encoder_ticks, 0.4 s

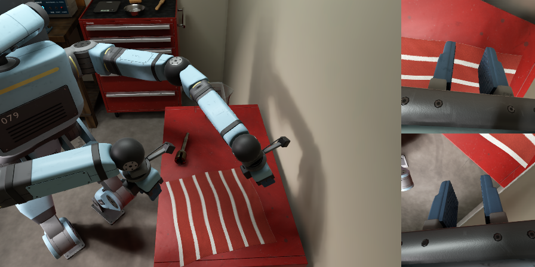R joints 100 5 -94 68 -77 81 -34, 674 75 186, 4 18 -98, 99 10 6, 32. L joints 96 21 -104 43 74 -81 -100, 873 364 139, 27 40 -88, 83 -56 0, 32. Torso joints 257. Camera 1067 -150 826, -48 53 -70, 74 67 0
3187,2105,979,2817,1175,2966,1660,32,3142,2290,869,2539,2891,1130,909,32,257

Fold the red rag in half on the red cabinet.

3170,2050,962,2740,1159,2924,1836,32,3142,2290,869,2538,2891,1131,909,32,257
